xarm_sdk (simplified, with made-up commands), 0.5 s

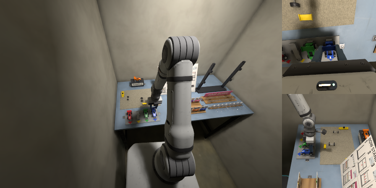R 470 11 869, -1 0 -100, 7 -100 0, 39. Base. Head -3 48. Camera 3 146 1563, 67 -3 -74, -5 -100 0
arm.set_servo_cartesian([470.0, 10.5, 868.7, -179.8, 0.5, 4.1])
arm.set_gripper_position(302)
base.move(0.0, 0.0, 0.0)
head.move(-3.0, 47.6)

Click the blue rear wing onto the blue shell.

arm.set_servo_cartesian([470.0, 10.3, 864.8, -179.9, 0.5, 4.2])
arm.set_gripper_position(218)
